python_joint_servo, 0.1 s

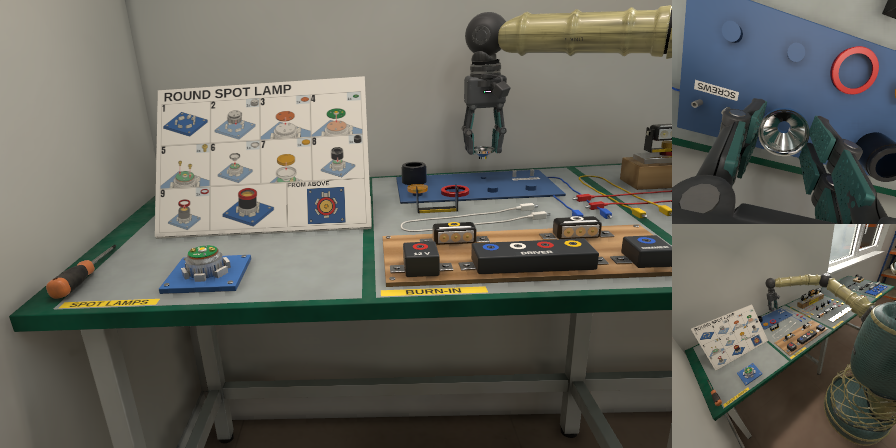R joints 109 52 75 78 102 92 -117, 853 -435 92, 0 1 -100, 62 79 0, 46. Torso joints 397. Base. Camera 62 479 367, 79 -51 -35, -56 -82 -7
arm.servo_j([1.900, 0.904, 1.306, 1.370, 1.773, 1.606, -2.034])
arm.gripper.move(0.046)
torso.move(0.397)
base.move(0.000, 0.000, 0.000)

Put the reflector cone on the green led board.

arm.servo_j([1.937, 0.917, 1.310, 1.482, 1.794, 1.625, -1.935])
arm.gripper.move(0.044)
